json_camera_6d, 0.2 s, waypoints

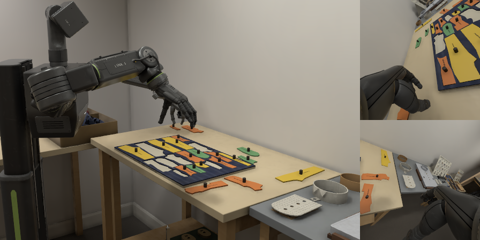R -9 5 1268, 0 97 24, 97 6 -24, 81, tips 13 -10 103, 18 89 104, 3 90 105, -11 90 102, -24 88 86. L -10 10 2092, 0 97 23, -89 -11 44, 16, tips 12 -19 105, 12 -60 105, 5 -37 62, -8 -34 56, -18 -33 50. Base. Camera 1432, 0 -97 -24
{"right": {"position": [-0.009, 0.005, 1.268], "rotation": [0.245, -0.237, 0.940, 0.970, 0.058, -0.238], "gripper": 0.081, "thumb": [0.013, -0.010, 0.103], "index": [0.018, 0.089, 0.104], "middle": [0.003, 0.090, 0.105], "ring": [-0.011, 0.090, 0.102], "little": [-0.024, 0.088, 0.086]}, "left": {"position": [-0.010, 0.010, 2.092], "rotation": [-0.456, 0.204, -0.866, -0.890, -0.107, 0.444], "gripper": 0.016, "thumb": [0.012, -0.019, 0.105], "index": [0.012, -0.060, 0.105], "middle": [0.005, -0.037, 0.062], "ring": [-0.008, -0.034, 0.056], "little": [-0.018, -0.033, 0.050]}, "base": [0.000, 0.000, 0.000]}

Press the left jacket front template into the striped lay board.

{"right": {"position": [-0.009, 0.005, 1.267], "rotation": [0.245, -0.237, 0.940, 0.970, 0.058, -0.238], "gripper": 0.081, "thumb": [0.013, -0.010, 0.103], "index": [0.018, 0.089, 0.104], "middle": [0.003, 0.090, 0.105], "ring": [-0.011, 0.090, 0.102], "little": [-0.024, 0.088, 0.086]}, "left": {"position": [0.025, 0.005, 2.148], "rotation": [-0.202, 0.231, -0.952, -0.979, -0.043, 0.197], "gripper": 0.016, "thumb": [0.012, -0.019, 0.105], "index": [0.012, -0.060, 0.105], "middle": [0.005, -0.037, 0.062], "ring": [-0.009, -0.034, 0.056], "little": [-0.018, -0.033, 0.050]}, "base": [0.000, 0.000, 0.000]}
